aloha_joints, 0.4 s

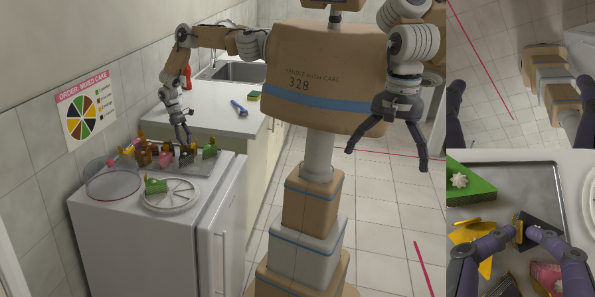R joints 64 100 -139 79 -12 45 70, 58 -561 85, 15 49 -86, 97 11 23, 10, tips 0 -13 146, 0 14 146. L joints 135 18 -125 79 -83 44 -130, 429 252 442, 0 0 -100, 0 -100 0, 126, tips 0 75 146, 0 -74 147. Torso joints 676. Base. Camera 1168 308 824, -75 -46 -48, -52 85 -1
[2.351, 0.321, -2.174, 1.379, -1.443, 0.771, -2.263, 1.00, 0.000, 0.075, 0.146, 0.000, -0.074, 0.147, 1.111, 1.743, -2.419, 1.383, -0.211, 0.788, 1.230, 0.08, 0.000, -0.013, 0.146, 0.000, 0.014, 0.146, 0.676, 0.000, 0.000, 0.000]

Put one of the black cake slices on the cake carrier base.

[2.351, 0.322, -2.173, 1.381, -1.444, 0.770, -2.262, 1.00, 0.000, 0.075, 0.146, 0.000, -0.074, 0.147, 1.143, 1.717, -2.498, 1.366, -0.139, 0.786, 1.269, 0.00, 0.000, -0.005, 0.146, 0.000, 0.007, 0.146, 0.676, 0.000, 0.000, 0.000]
